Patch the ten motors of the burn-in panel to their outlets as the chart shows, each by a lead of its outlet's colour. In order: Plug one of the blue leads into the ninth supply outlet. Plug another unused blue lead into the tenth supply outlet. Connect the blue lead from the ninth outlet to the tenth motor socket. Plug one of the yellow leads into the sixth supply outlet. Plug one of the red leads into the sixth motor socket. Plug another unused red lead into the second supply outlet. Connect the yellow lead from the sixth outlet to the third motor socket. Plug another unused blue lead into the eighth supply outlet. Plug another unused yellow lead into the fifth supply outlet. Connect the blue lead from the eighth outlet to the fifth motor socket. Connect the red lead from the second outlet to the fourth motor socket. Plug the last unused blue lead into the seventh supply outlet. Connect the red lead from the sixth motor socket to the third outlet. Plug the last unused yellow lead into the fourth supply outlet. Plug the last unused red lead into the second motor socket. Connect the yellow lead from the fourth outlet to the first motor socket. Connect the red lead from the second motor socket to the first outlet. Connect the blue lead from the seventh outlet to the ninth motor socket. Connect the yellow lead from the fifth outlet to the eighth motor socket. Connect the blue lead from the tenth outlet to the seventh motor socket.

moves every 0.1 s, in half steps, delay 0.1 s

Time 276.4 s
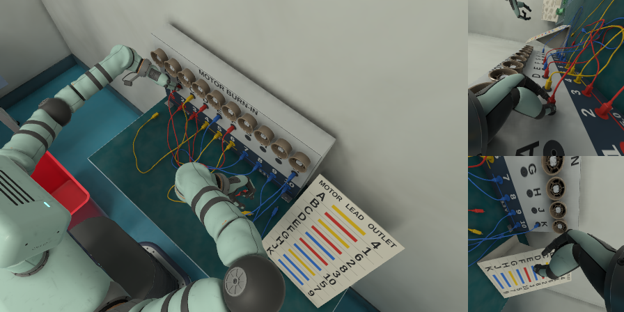C562 R512693318542582461568500573012t513522604i513557605m506536562e507620259 L450722437557579524430531565000t513469604i514450605m506463552e363698389

Lt501494498i501506498
Lt500500499i499500500
Lt500501500i499499500
Lt500501500i499499500
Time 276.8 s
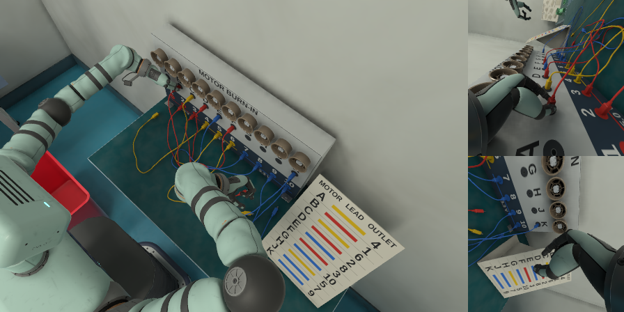C562 R512693318542582461568500573012t513522604i513557605m506536562e507619259 L450722437557579524430531565003t513471604i514448606m506463552e363698389

L499496496t500502500i500498500
Lt500506500i499496499m500500502
Lt500506500i499496499m500501505
Li499498500
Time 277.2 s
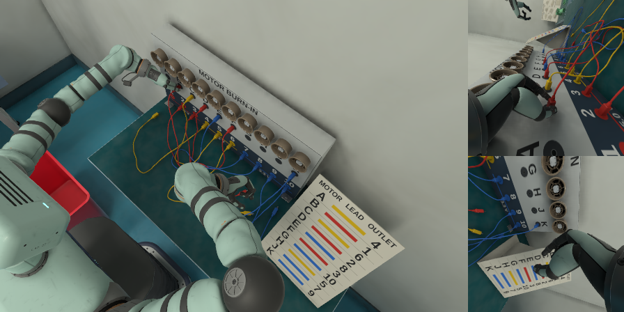C562 R512693318542582461568500573012t513522604i513557605m506536562e507620259 L450722437557579524430531565008t513474604i513445605m506463554e362698389

Lm500500505
L497494495m500500503
L490482491t500501501
L478472487m500500502
